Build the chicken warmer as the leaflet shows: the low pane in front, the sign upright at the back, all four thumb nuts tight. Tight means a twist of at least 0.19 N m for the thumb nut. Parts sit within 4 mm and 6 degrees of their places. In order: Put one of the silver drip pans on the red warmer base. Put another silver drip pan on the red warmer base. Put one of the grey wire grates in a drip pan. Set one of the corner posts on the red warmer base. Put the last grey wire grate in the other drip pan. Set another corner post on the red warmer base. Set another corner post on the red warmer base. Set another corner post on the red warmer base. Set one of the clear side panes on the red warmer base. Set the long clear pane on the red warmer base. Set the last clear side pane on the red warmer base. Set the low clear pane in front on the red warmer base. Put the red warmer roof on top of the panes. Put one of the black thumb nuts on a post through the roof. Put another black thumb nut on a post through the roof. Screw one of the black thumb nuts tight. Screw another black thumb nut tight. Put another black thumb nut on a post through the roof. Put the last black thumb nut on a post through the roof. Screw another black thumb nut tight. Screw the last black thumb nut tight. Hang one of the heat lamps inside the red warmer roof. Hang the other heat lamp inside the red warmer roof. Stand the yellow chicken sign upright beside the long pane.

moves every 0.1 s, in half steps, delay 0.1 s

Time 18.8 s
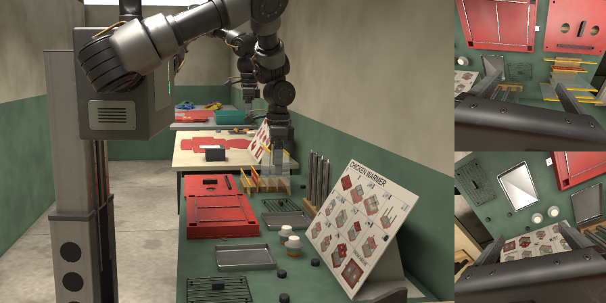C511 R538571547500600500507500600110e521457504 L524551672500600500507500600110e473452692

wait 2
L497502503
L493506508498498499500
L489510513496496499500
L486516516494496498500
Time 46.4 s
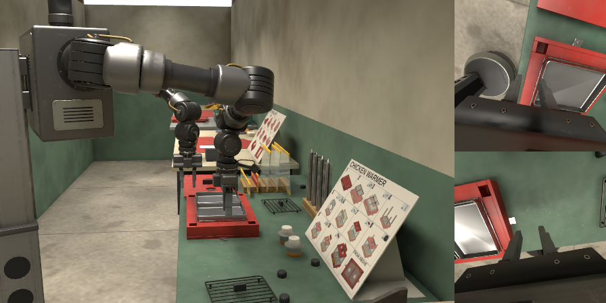C511 R503610558500600500515500401034e519512505 L464614650500600500600500509034e423508676

R513512393
R512514396500496500500
R512516396
R514516395498496501500
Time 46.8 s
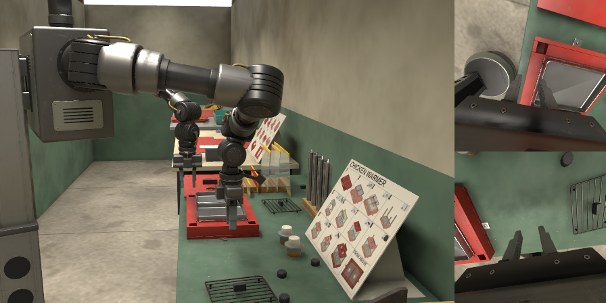C511 R506613536500600500518500402034e520512483 L464614650500600500600500509034e423508676

R512516396
R512516396500496500500e479494401
R512518396e474492405
R513518403500498500500
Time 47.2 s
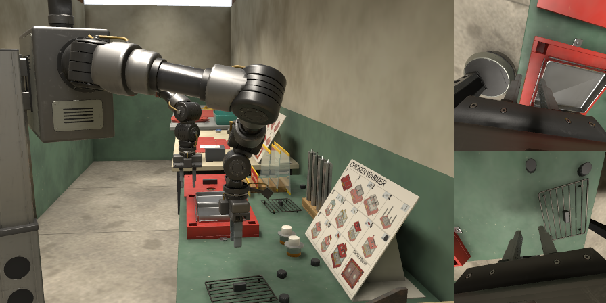C511 R508617513500600500521500402034e516511461 L464614650500600500600500509034e423508676

R509516418500498500500
R506514438500498500500
R505512454500498500500
R504508465
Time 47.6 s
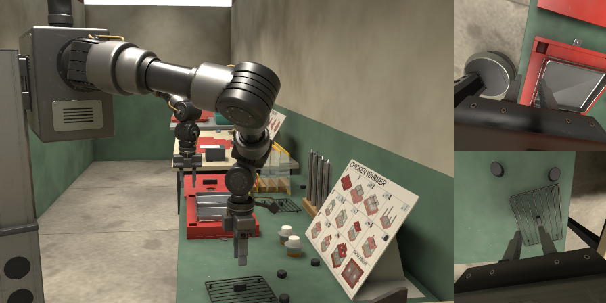C511 R510620497500600500522500402034e510511449 L464614650500600500600500509034e423508676

R503506480
R501504492
hold
hold
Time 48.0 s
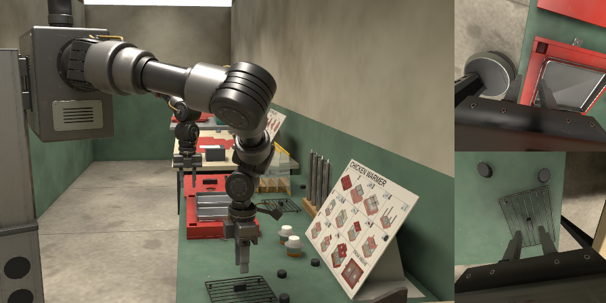C511 R511621493500600500523500403034e509512446 L464614650500600500600500509034e423508676

hold
R500500503
R498504501
R496518501
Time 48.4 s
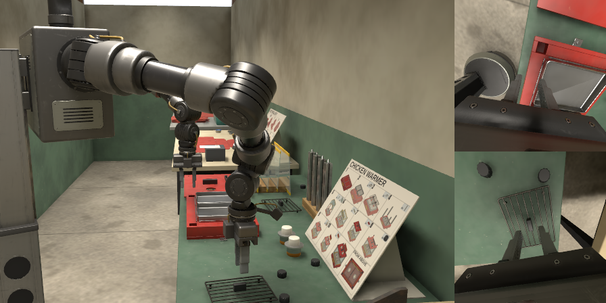C511 R511622493500600500522500403034e509512447 L464614650500600500600500509034e423508676

R494534502500498500500
R494546502
R496548501
R498542501
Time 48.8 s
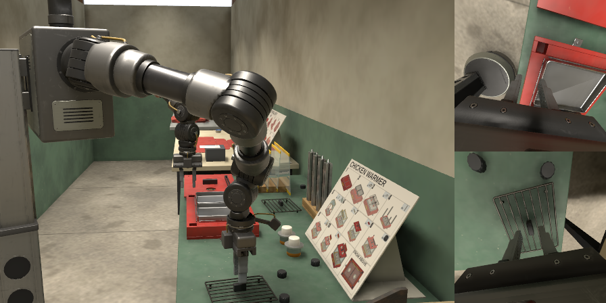C511 R510631494500600500523500403034e509517449 L464614650500600500600500509034e423508676

R500532500
R500518500
hold
R500500500
